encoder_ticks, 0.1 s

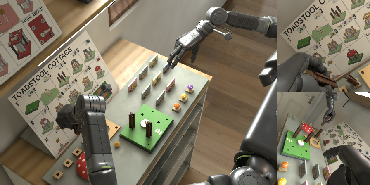R joints 51 73 -42 109 116 -57 -42, 431 -249 1037, 13 28 -95, 40 86 31, 96, tips 15 -12 123, 24 105 124, 6 106 125, -10 40 66, -21 39 60. L joints 90 44 -80 90 62 -73 47, 596 222 1035, 0 0 -100, -100 0 0, 12, tips 15 -33 124, 24 -60 125, 6 -60 126, -10 -41 58, -21 -41 52. Torso joints 311. Base. Camera 41 686 2014, 35 -55 -76, -84 -54 0
2629,2879,1571,3285,3373,1398,1569,96,15,-12,123,24,105,124,6,106,125,-10,40,66,-21,39,60,3070,2551,1136,3069,2756,1223,2587,12,15,-33,124,24,-60,125,6,-60,126,-10,-41,58,-21,-41,52,311,0,0,2048

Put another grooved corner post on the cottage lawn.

2627,2879,1571,3285,3373,1399,1568,96,15,-12,123,24,105,124,5,106,125,-10,40,66,-21,39,60,3083,2510,1130,3124,2736,1174,2673,0,16,-44,121,23,-56,123,6,-54,123,-10,-41,57,-21,-41,52,311,0,0,2048
